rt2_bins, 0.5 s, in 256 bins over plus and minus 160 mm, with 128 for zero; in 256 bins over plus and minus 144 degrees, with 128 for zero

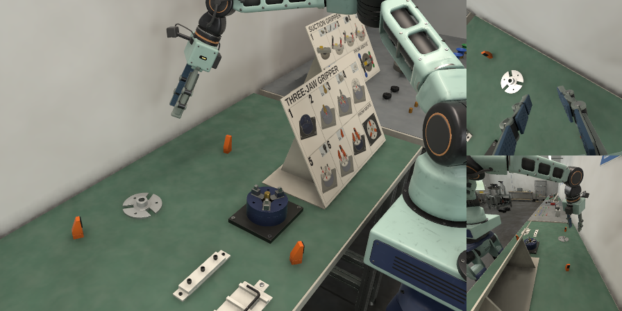R 697 42 1060, 26 35 -90, 77 -63 -2, 55. Base. Camera -88 747 1573, 54 -64 -54, -76 -65 0

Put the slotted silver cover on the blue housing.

0 136 129 125 128 128 128 154 128 128 128
